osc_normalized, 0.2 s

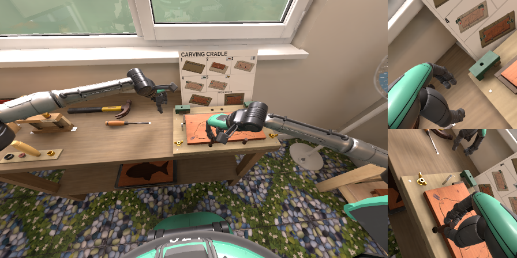R 436 -126 71, 1 0 -100, 82 57 1, 5, tips 15 35 124, 24 53 125, 6 59 125, -10 42 56, -22 42 51. L 624 86 87, 1 0 -100, -98 18 -1, 50, tips 15 -14 124, 24 -79 125, 6 -79 125, -10 -40 66, -21 -40 59. Base. Head -6 44. Camera 139 -9 512, 61 -8 -79, -10 -99 1

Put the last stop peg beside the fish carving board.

[-0.008, 0.007, -0.036, 0.000, 0.000, 0.000, 1.00, 0.000, 0.000, 0.000, 0.000, 0.000, 0.000, 0.000, 0.000, 0.000, 0.000, 0.000, 0.000, 0.000, 0.000, 0.000, 0.000, 0.000, 0.000, 0.000, 0.000, 0.000, -0.04, 0.000, 0.000, 0.000, 0.000, 0.000, 0.000, 0.000, 0.000, 0.000, 0.000, 0.000, 0.000, 0.000, 0.000, 0.000, 0.000, 0.000, 0.000, 0.000, 0.000]
